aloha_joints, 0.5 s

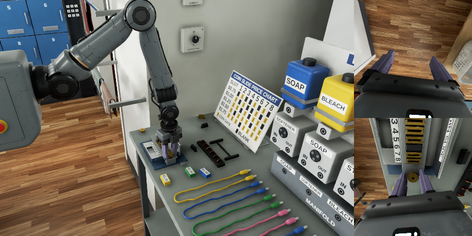R joints 7 131 -104 122 3 8 -114, -24 -602 55, 0 -1 -100, 25 -97 0, 34. L joints 33 -12 -13 74 -9 -108 25, 579 58 33, 0 0 -100, 0 100 0, 94. Torso joints 556. Base. Camera -916 -289 786, 80 -31 -51, -37 -93 -1
[0.574, -0.207, -0.224, 1.285, -0.152, -1.893, 0.444, 1.00, 0.129, 2.288, -1.821, 2.137, 0.061, 0.139, -1.981, 0.36, 0.556, 0.000, 0.000, 0.000]

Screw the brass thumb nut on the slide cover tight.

[0.574, -0.207, -0.224, 1.285, -0.152, -1.893, 0.444, 1.00, 0.109, 2.285, -1.817, 2.137, 0.078, 0.139, -2.093, 0.00, 0.556, 0.000, 0.000, 0.000]
